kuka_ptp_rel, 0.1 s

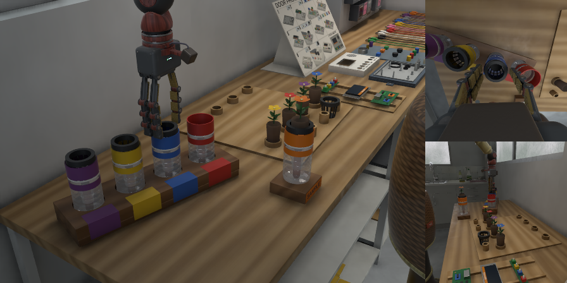R joints -44 34 23 74 0 48 22, 517 475 172, 0 0 -100, 37 -93 0, 70. Torso joints 295. Base. Camera -304 927 614, 72 -51 -47, -59 -81 -3

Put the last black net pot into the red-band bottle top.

PTP_REL {A1 0.11, A2 -0.79, A3 -0.11, A4 0.44, A5 0.00, A6 0.45, A7 -0.10}
